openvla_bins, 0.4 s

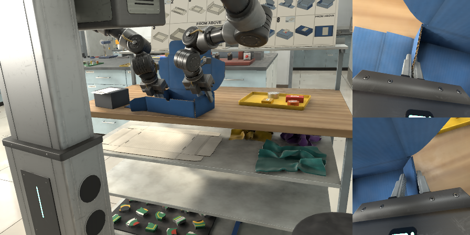R 124 -76 1183, 41 61 68, 82 9 -57, 27. L -65 -69 1303, 33 69 65, 83 12 -54, 2. Base. Camera 331, -5 -95 -29

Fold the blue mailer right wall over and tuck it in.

132 132 126 128 129 127 23 128 128 128 128 128 128 0 128 128 128
